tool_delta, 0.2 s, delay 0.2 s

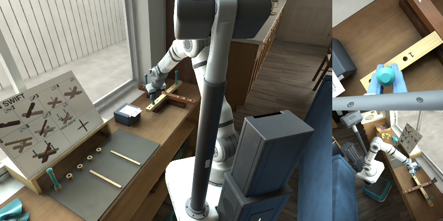R -85 657 1094, -22 91 36, 85 0 52, 13. Base. Camera 773, 0 57 82, 100 1 0

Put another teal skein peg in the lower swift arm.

R500500500500500500525 B500500500
